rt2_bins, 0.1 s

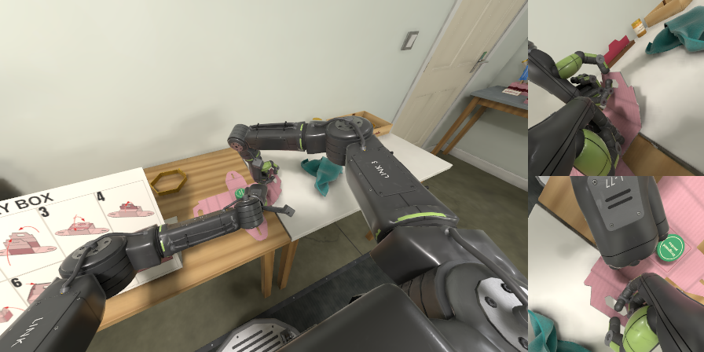R 539 -283 76, 0 -88 -48, 0 48 -88, 3, tips 18 34 106, 18 59 108, 7 45 63, -10 42 56, -22 42 51. L 479 -200 14, 23 -17 -96, -85 44 -28, 0, tips 21 -44 80, 17 -48 125, 6 -44 74, -10 -40 66, -22 -39 59. Base. Head -24 43. Camera 98 -35 542, 67 -30 -68, -41 -91 0

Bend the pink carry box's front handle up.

0 128 131 130 119 127 128 254 128 128 128 128 128 128 128 128 128 128 128 128 128 128 128 128 128 128 128 128 128 255 128 128 128 128 128 128 128 128 128 128 128 128 128 128 128 128 128 128 128 128
